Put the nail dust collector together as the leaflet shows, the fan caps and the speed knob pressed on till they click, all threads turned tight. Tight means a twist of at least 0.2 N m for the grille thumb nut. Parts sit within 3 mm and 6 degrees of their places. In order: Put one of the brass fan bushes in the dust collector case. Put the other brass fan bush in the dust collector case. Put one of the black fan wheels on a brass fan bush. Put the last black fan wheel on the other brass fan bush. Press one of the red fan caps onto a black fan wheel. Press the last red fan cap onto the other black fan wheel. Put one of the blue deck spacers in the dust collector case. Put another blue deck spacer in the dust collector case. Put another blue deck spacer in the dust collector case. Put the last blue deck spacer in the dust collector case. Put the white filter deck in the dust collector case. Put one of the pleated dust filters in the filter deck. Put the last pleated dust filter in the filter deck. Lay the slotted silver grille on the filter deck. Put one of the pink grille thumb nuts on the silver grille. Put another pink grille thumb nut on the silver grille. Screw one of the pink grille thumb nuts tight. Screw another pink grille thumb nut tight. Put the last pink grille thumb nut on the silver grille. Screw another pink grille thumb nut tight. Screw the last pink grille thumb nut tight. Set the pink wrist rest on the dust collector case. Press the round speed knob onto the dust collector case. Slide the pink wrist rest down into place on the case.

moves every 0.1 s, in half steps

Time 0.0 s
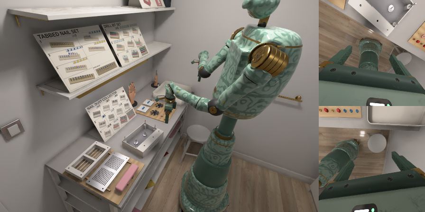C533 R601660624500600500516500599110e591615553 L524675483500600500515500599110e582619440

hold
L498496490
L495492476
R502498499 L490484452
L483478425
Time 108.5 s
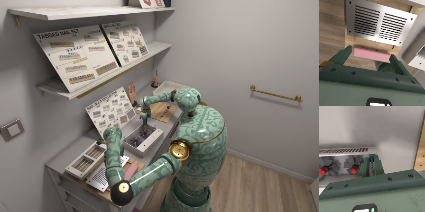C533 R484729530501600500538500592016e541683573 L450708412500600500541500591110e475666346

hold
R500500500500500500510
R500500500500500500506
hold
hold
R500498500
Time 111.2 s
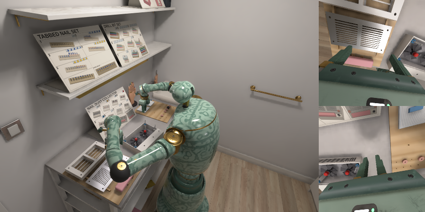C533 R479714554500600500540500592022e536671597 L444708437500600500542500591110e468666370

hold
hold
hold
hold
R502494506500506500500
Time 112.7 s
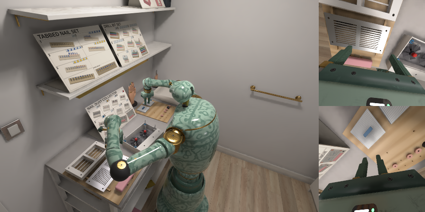C533 R484717591500600500584500554026e554672606 L444708438500600500542500591110e468666371

R513520602500538500500
R513520602500540500500
R513520602503540501500
R515520602503540501500
R513520598501538502500
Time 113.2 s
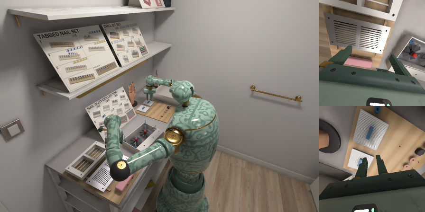C533 R487722616500600500597500523026e559674607 L444708438500600500542500591110e468666371

R512520588501538502500
R509520581503540501500
R508520574502538499500
R507520566502536499500
R508526562503528501500
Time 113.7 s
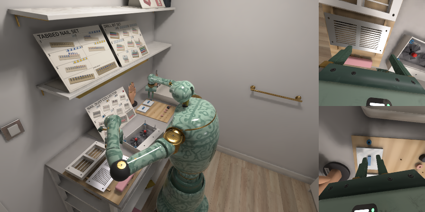C533 R490728639501600499599499485026e554675606 L444708438500600500542500591110e468666371

R505532554503520501500
R503528535
R498518512503504501500
hold
R500500500
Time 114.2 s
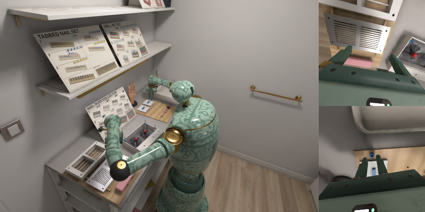C533 R491734647500600500597500475026e549677604 L444708438500600500542500591110e468666371

R500500500
hold
hold
hold
R501508497
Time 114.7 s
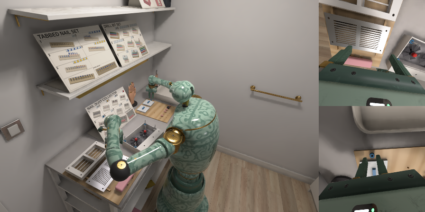C533 R491734647500600500597500475026e549678604 L444708438500600500542500591110e468666371

R501518497
R502524499
R501524497
R499520498
R500516500
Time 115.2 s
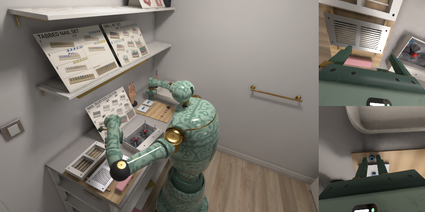C533 R491741647500600500597500475026e549680604 L444708438500600500542500591110e468666371

hold
R502502499
hold
R502498499500500500474
R500498500
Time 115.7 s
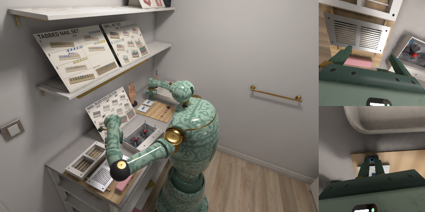C533 R491741647500600500597500475016e549681603 L444708438500600500542500591110e468666371

hold
hold
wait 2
R502484499 L487492501
R502464499500498500500 L468486502500500500460
R504434494500492500500 L439494503500500500460
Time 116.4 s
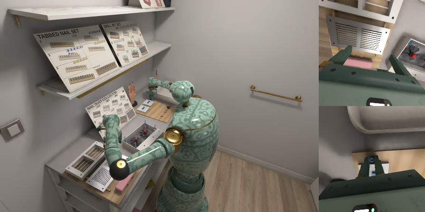C533 R491738647500600500597500476015e550679604 L441707438500600500542500591108e467665372

R510414483500484500500 L409508504500500500460
R523414461498478501500 L394522504500500500460
R536434438497478499500 L392528505498500501460
R542458416497480499500 L392534505
R538478401497480499500 L395538506
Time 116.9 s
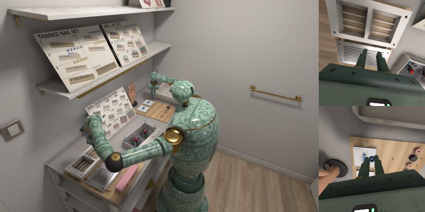C533 R497720635499600501600501493015e565673609 L414712439501600500542500591028e458669385

R529488389497478497500 L411542503
R519490387497476497500 L434542503
R513488387497474499500 L464534502
R510488390497474499500 L487520501
R508486387497474499500 L497508499
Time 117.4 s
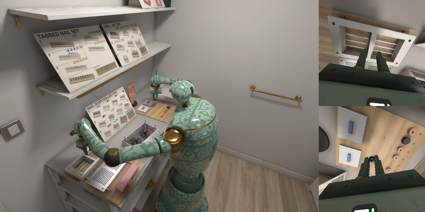C533 R502717606499600501599501514015e574671610 L400722440501600500542500591028e454674394

R507486387497476499500
R505488388497476499500 L502500499
R503488389497476499500
R505488388499478498500
R505486388499478498500
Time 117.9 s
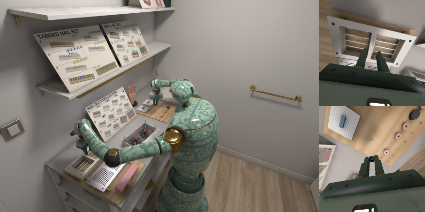C533 R503713580499600501594500533015e567669609 L400722440500600500542500591028e454674394

R504486386497476499500
R502486387497476499500
R503488389498478501500
R505488388498478501500
R505486388497476499500
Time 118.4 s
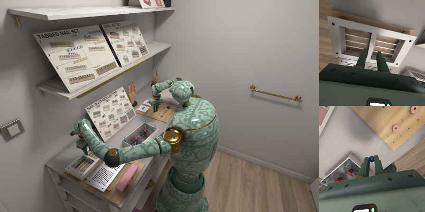C533 R504710548499600500584500554015e549664604 L400722440500600499542500591028e454674394

R505488388499474498500e415462454
R505492388500470500500
R504496393498470501500e420468440
R504506412497476499500e435480446
R503514432497482499500e450492455
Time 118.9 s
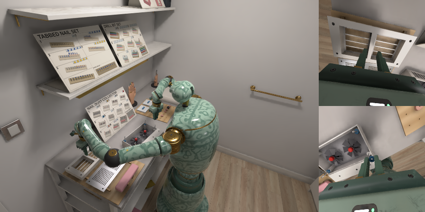C533 R504709521500600501569499573015e528655589 L400722440500600500542500591028e454674394

R502516462
R500514485498496501500
R501508497
hold
hold
hold
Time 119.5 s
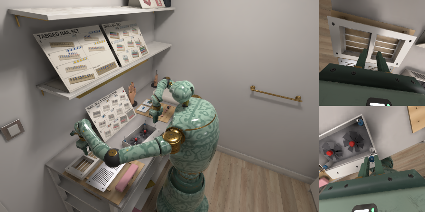C533 R505712516500600500565500576015e524656586 L400722440500600500542500591028e454674394

hold
R500510500
R500520500
R502524499
R502522499
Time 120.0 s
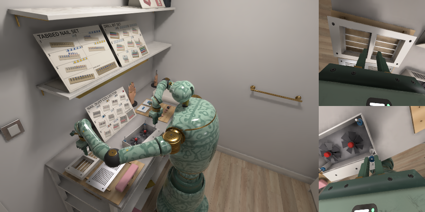C533 R504716516500600500565500576015e523659586 L400722440500600500542500591028e454674394

R502520499
R502516499
R500520500
R500528500
R502536499
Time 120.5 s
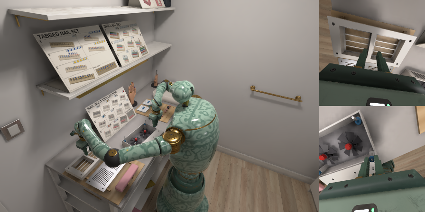C533 R504722516500600500565500576015e523663586 L400722440500600500542500591028e454674394

R502538499e498538501
R502534499
R502526499
R502514499
hold
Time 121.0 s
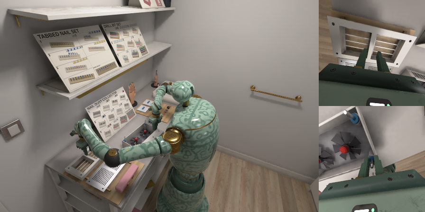C533 R505729516500600500565500576015e522670586 L400722440500600500542500591028e454674394

hold
L502514499500498500500
L501530497
L500542496500496500500
L500544496
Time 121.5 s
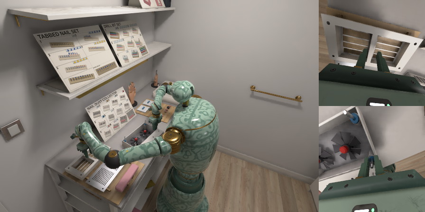C533 R505729516500600500565500576015e522670586 L400729439500600499540500592028e455676394

L501538497
L502528499
L502522499
L502518499
L500510500
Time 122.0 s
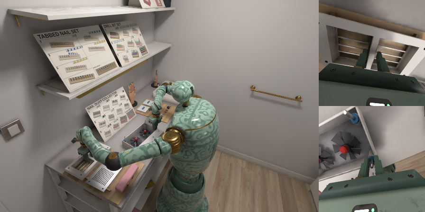C533 R505729516500600500565500576015e522670586 L400735439500600500540500592028e455680394

hold
hold
L503498501500500500472
hold
hold
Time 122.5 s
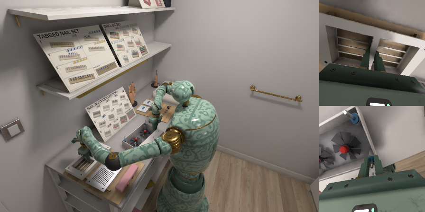C533 R505729516500600500565500576015e522670586 L400736439500600500540500592013e455680394

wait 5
L502498499
hold
hold
R501500502500500500510 L502482499
R501498502500500500507 L503464501
R502484499 L509436507
R501466502 L522416517500502500500
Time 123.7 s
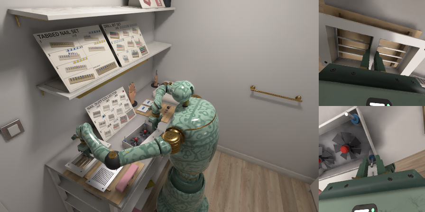C533 R504727516500600500565500576022e523669586 L401727440500600500540500592013e455677393

R496442512 L543414532
R492432529500496500531e525454520 L564428546500504500500
R481452559500492500500e543484537 L576446556500506500500
R470482587500488500500 L580460560502506499500
R465502600500488500500 L584472563501506497500
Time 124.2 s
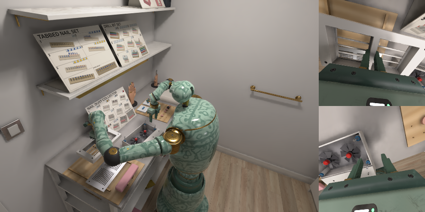C533 R499716531500600499560500580053e531663594 L418712453499600500544500590013e455669392

R464508603500488500500 L586480565499506498500
R464512603503490501500 L589482566500506500500
R464514605503490501500 L589484566502506499500
R464514603501490502500 L589484566502506499500
R464514603500492500500e531530513 L589486566
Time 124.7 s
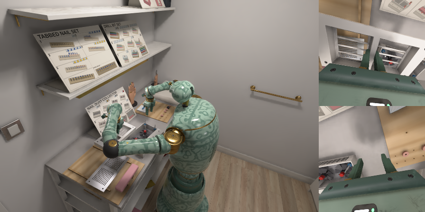C533 R489719558500600499552501585053e546670603 L441709471499600500548501588013e453663399

R464514605502492499500 L589484566501504497500
R464514603503490501500 L588486564501506497500
R462514604503490501500 L589486566500508500500
R464516603503490501500 L589486566500506500500e494480576
R464520603503488501500 L589490566502506499500
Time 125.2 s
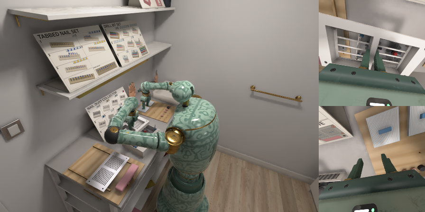C533 R480723585501600499544501590053e549675604 L464706488500600499552501586013e450657416

R464522598501488502500 L587496562502506499500
R472528580501492502500 L570504550502506499500
R479530560503494501500 L554512537
R489526532 L530516520
R496518510 L511512506
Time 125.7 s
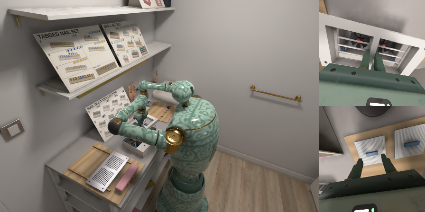C533 R474730602501600499539501592053e546680602 L478708498500600500554500584013e451655432

L502506499
hold
R501500497501500502500
hold
hold
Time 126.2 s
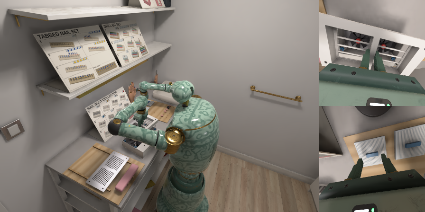C533 R474731601500600500539500592053e546681602 L477709498500600500554500584013e451656432

R500498500 L501504497
L503514497
L503520497
L503520497500498500500
L503516497
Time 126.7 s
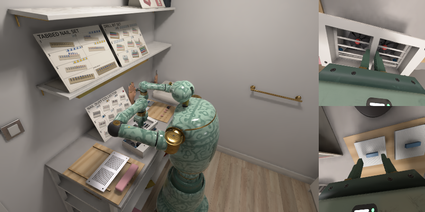C533 R474731601500600500539500592053e546681602 L478714497500600500554500584013e450659431

L503514497
L501510497e498518501
L502510499e498518501
L502516499
L502520499
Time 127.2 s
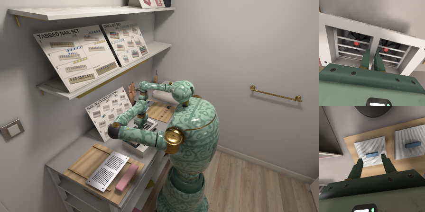C533 R474731601500600500539500592053e546681602 L478717497500600500554500584013e450663431

L502522499
L500524500
L502532499
L500536500
L502524499
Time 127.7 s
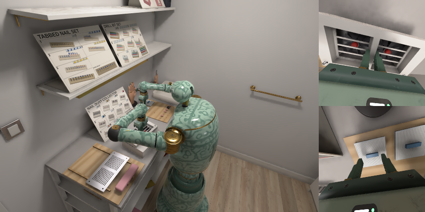C533 R474731602500600500539500592053e546681602 L478725497501600500553500585013e450668431

L502508499
L502504499
hold
L500504500
hold
hold
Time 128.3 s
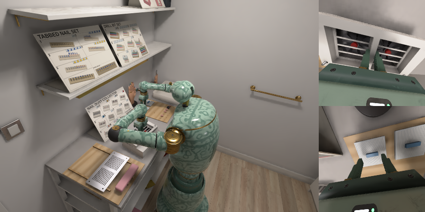C533 R474731601500600500539500592053e546681602 L478725497501600499553500585013e450669431

L500504500501500502500
L500504500499500498500
L500504500497500499500
L500502500497500499500
L502500499499500498500
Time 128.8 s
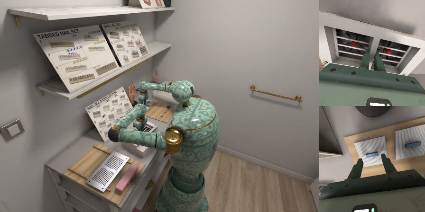C533 R474731601500600500539500592053e546681602 L478726497504600497553500584013e450669432

L502500499499500498500
hold
hold
R502510499
R503522501500502500500
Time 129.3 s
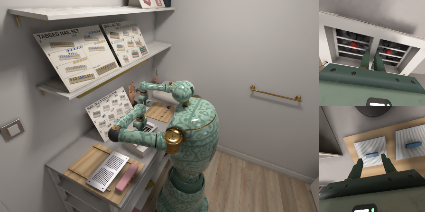C533 R474732601500600500539500592053e546681602 L478726497505600497553500584013e450669432

R501528502
R500526500
R500522500
R502518499
hold
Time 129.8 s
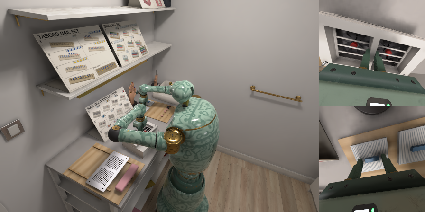C533 R474739602500600499540500592053e546685601 L478726497505600497553500584013e450669432

R502502499
hold
R500500500500500500460
R500498500500500500460
R500498500500500500460
R502498499500500500490
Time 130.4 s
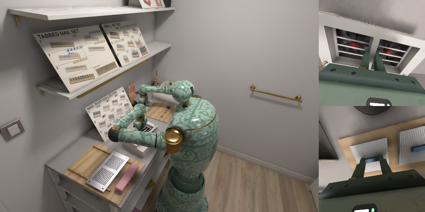C533 R474739602500600499540500592039e546685601 L478726497505600497553500585013e450669432

R502498499500500500490
R502498499500500500490
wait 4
R500482500 L500500500500500500512
R501460497 L500498500
R500430489500502500500 L502484499
R500410474 L502466499
